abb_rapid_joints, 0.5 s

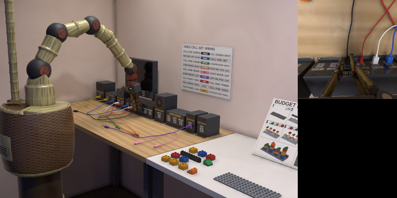R joints -1 31 38 70 -2 29 7, 737 11 856, 20 -1 -98, 7 100 0, 18. Torso joints 250. Base. Camera -850 -1828 1451, 66 72 -21, 74 -68 0
MoveAbsJ [-1.1,31.3,37.5,69.7,-1.7,29.5,6.7], vmax, fine, tool0;
g_MoveTo 17.8;
Set_torso [249.8];
Set_base [0.0,0.0,0.0];

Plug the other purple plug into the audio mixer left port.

MoveAbsJ [-1.2,31.0,37.5,69.9,-1.7,29.7,6.7], vmax, fine, tool0;
g_MoveTo 32.0;
Set_base [-0.1,0.0,0.0];
